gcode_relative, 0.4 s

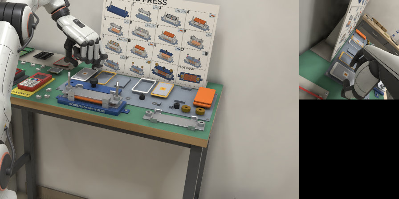R 741 117 33, -1 -1 -100, 5 -100 1, 32, tips 22 29 159, 23 104 161, 9 62 105, -14 57 94, -30 55 84. Base. Camera -388 -464 523, 87 25 -43, 32 -94 9

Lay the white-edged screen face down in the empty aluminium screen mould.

G91 G1 X-0.7 Y0.4 Z-4.7 A-0.2 B0.1 C-0.3 S32.0
